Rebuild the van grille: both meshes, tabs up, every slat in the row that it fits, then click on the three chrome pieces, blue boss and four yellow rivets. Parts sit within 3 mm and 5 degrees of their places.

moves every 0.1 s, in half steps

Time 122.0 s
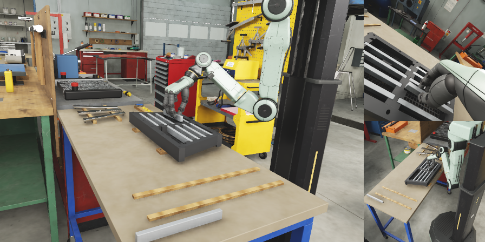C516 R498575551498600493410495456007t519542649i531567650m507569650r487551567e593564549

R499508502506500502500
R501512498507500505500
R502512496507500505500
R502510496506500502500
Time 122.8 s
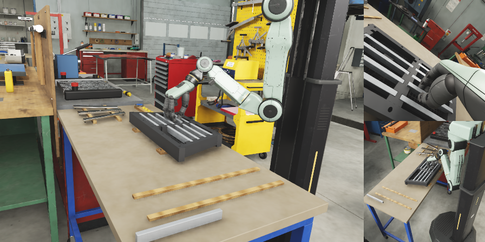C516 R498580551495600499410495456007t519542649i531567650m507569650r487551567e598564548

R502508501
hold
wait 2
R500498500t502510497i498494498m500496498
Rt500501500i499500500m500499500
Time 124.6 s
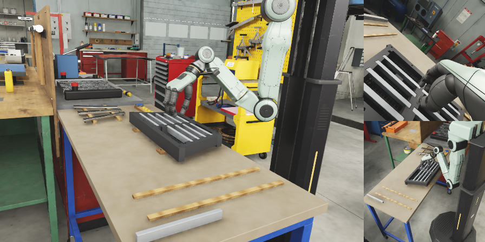C516 R500569531495600498421495439025t519534649i531578650m508577650r487548579e592564550

R511498394498468499500r500500501
R512498396498470499500
R512498396498470499500
R512498396498470499500
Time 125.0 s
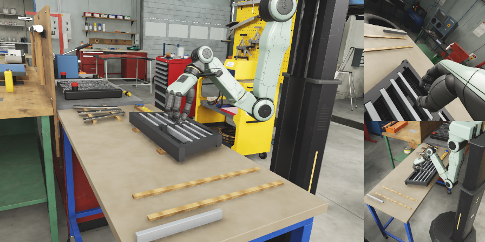C516 R503568508497600498437496422025t519534649i531578650m508577650r487548580e587564549

R511498394498470499500
R511498394496470500500
R510500396496468500500
R512500396498468499500
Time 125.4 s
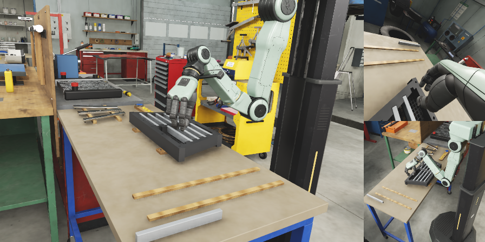C516 R505568484497600496457496410025t519534649i531578650m508577650r487548580e579563545

R512500396498470499500
R510502396498470499500
R511504394498470499500
R511504394496470500500
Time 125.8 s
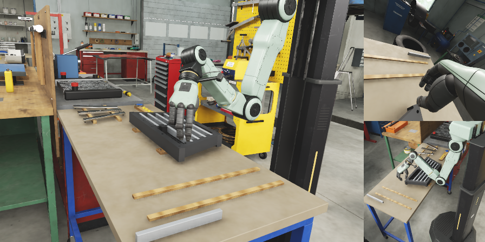C516 R508568461499600496479496402025t519534649i531578650m508577650r487548580e569561535

R512508396496470500500
R511514398498470499500
R510516396498470499500
R510516396498470499500
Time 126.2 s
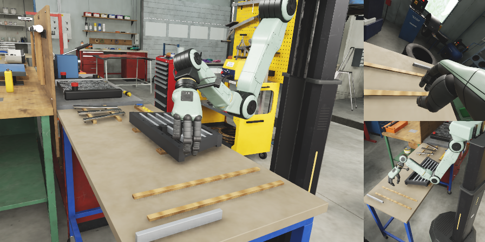C516 R510571438500600496502496400025t519534649i531578650m508577650r487548580e561556523

R510516396497470501500
R510516396497470501500
R511518398498470499500
R511518398498472499500
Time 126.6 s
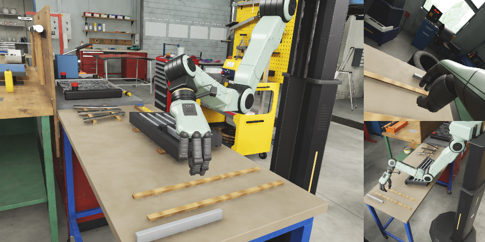C516 R513575415502600497525496403025t519534649i531578650m508577650r487548580e554547508

R508516405497474501500
R509514414496476500500
R509516423496478500500
R506518435497482501500
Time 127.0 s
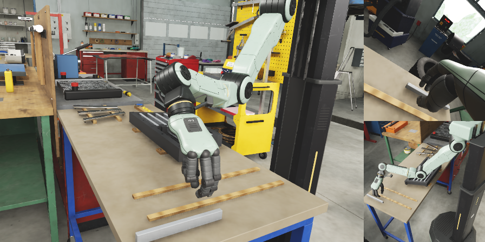C516 R515578397503600496542495409025t519534649i531578650m508577650r487548580e548535494

R504520445497484501500
R502524466498490499500
R501524483
R498514495497498501500
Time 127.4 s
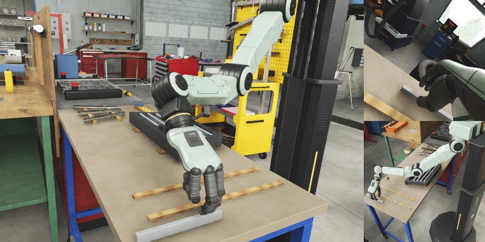C516 R516583390503600496548495412025t519534649i531578650m508577650r487548580e545527486

hold
hold
R500502500
R500508500t500503500i499496500m500498500
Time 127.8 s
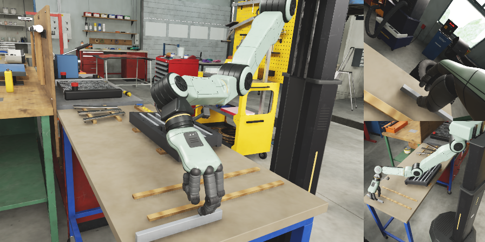C516 R516583390503600495548494413025t519534649i531578650m508577650r487548580e545527486

R502526501t500505500i499493500m500495500
R502542501501502503500t500505500m500495500
R500534500t500505500i500493499m500495500
R500518500500500500500t500505500i500493500m500495500
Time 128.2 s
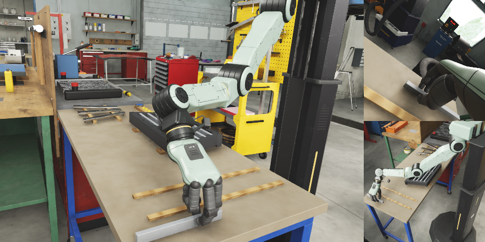C516 R516590390502600496548495412012t519540649i530570650m508571650r487548580e545527486

R500506500t500505500i500494500m500495500
Rt500500499i500500499m500495500
Rt501505498i500496498m500498499
Rt501513496i499493497m499496497r500500497
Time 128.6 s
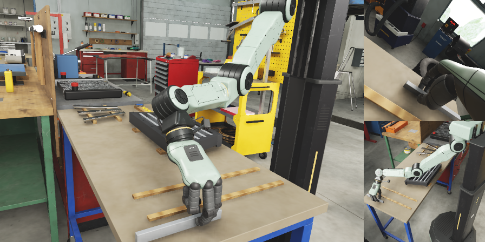C516 R516590390502600496548495412009t519540649i531568650m509568650r487548580e545527486

Rt502520494i498490497m499493496r500500496
R500498500t502521493i498489497m499492496
R500492500r500500497
R500482500r500500497
